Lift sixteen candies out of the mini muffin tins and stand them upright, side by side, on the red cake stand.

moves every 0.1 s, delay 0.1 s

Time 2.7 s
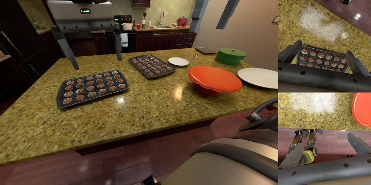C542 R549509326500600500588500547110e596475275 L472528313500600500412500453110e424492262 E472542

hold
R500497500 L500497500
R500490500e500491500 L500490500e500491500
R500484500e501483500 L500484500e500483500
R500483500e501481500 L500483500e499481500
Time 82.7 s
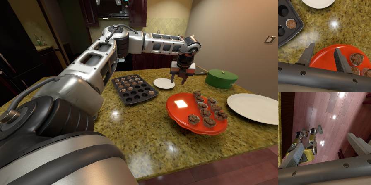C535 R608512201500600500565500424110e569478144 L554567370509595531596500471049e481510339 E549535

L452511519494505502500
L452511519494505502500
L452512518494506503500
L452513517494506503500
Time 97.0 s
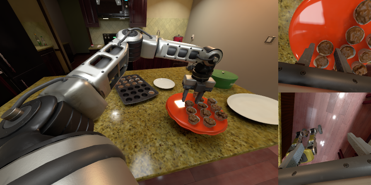C535 R608512201500600500565500424110e569478144 L563574336500600500597501477049e492511336 E549535

L474479525e475491505
L467488532501500500500e468495507
L463497536502500500500e465501508
L463502538502500500500e465505507
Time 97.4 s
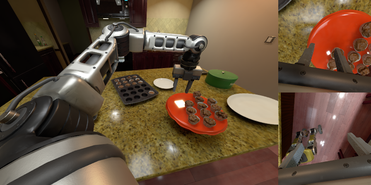C535 R608512201500600500565500424110e569478144 L551567348500600501597500477049e482508338 E549535

L463505538503500499500e467507506
L463507538503500499500e468508504
L463509537504500500500
L463510537504500500500
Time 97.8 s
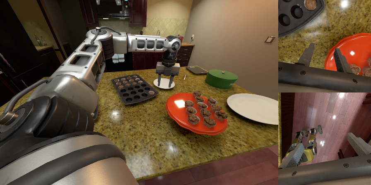C535 R608512201500600500565500424110e569478144 L535569365501600505597500477049e467511341 E549535

L464511537504500499500
L464512537504500499500
L464512537504500499500
L464512537504500499500
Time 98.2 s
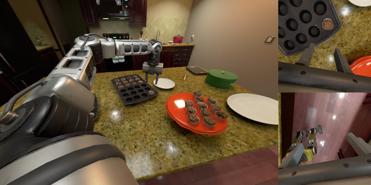C535 R608512201500600500565500424110e569478144 L519574381503599511597500477049e455516341 E549535

L463512537505500499500
L464513537505500499500e486506498
L464513537504500500500
L465513537503500500500
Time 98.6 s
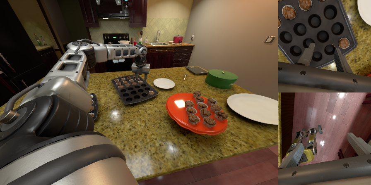C535 R608512201500600500565500424110e569478144 L502580398504598518597500476049e447521340 E549535

L464515536503500499500
L464516535504500499500
L465516533
L469516531502500500500
